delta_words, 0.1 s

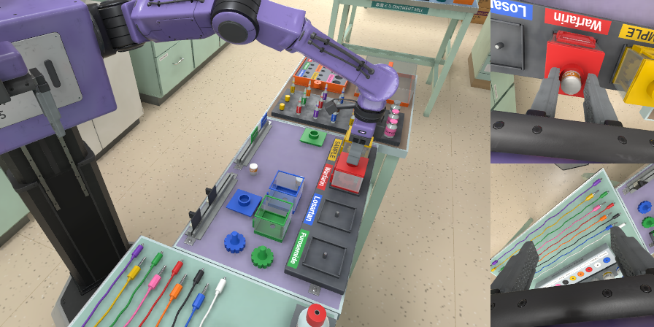R -315 294 368, 0 100 0, 76 0 65, 94. L 286 580 669, -2 100 1, 41 0 91, 33. Base. Camera 704, 0 68 74, 100 0 0

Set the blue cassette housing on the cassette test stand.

R right 0 L left 1 up 1 near 1 tipaway 0
